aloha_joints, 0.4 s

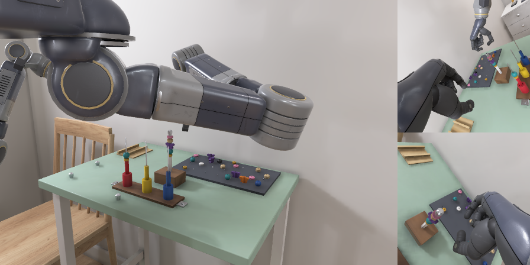R joints 47 80 -77 108 64 -73 34, 499 -117 173, 2 1 -100, 91 42 2, 14, tips 17 27 107, 17 67 108, 6 43 74, -10 40 66, -21 40 60. L joints 57 40 -28 121 86 -98 -24, 399 184 242, 25 -36 -90, -51 74 -44, 14, tips 15 -27 125, 15 -68 126, 6 -44 74, -10 -40 66, -22 -39 60. Torso joints 531. Base. Camera -215 -558 391, 84 47 -26, 49 -87 2
[1.000, 0.692, -0.497, 2.110, 1.502, -1.717, -0.411, 0.15, 0.015, -0.027, 0.125, 0.015, -0.068, 0.126, 0.006, -0.044, 0.074, -0.010, -0.040, 0.066, -0.022, -0.039, 0.060, 0.826, 1.400, -1.337, 1.891, 1.111, -1.282, 0.599, 0.14, 0.017, 0.027, 0.107, 0.017, 0.067, 0.108, 0.006, 0.043, 0.074, -0.010, 0.040, 0.066, -0.021, 0.040, 0.060, 0.531, 0.000, 0.000, 0.000]

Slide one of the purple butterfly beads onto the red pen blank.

[1.000, 0.692, -0.497, 2.110, 1.502, -1.717, -0.411, 0.14, 0.015, -0.027, 0.125, 0.015, -0.067, 0.125, 0.006, -0.043, 0.074, -0.010, -0.040, 0.066, -0.021, -0.039, 0.060, 0.917, 1.273, -1.440, 1.649, 1.069, -1.081, 0.343, 0.14, 0.017, 0.027, 0.107, 0.017, 0.066, 0.108, 0.006, 0.043, 0.074, -0.010, 0.040, 0.066, -0.021, 0.040, 0.059, 0.531, 0.000, 0.000, 0.000]
